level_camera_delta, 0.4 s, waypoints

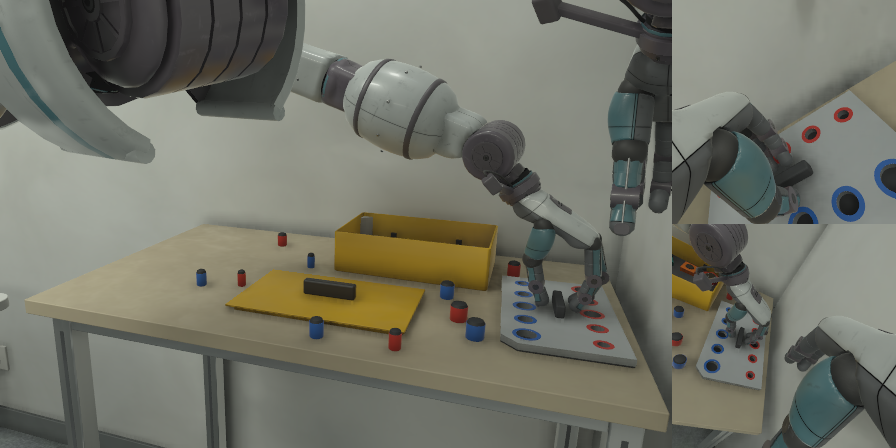R 309 114 544, 0 100 0, 58 0 81, 119, tips 21 -14 152, 30 130 154, 6 130 155. L 355 314 793, 1 100 0, -96 1 29, 28, tips 21 -33 153, 29 -82 155, 6 -83 155. Base. Camera 351, 0 25 97, 100 -2 0

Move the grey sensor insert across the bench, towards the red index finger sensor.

R500500500 L500501500500500500490t500494500i500506500m500506500 B500500500
